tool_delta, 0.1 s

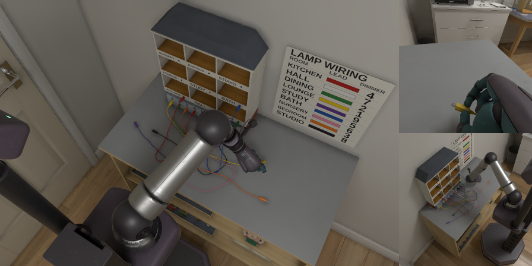R 188 1287 638, 46 86 19, 39 0 -92, 0, tips 17 35 106, 19 56 108, 7 44 63, -10 42 56, -22 42 51. Base. Camera 1327, -4 85 52, 100 5 0

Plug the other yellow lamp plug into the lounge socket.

R484510439507500488500t502509496i502492495m500500500r500500500l500500500
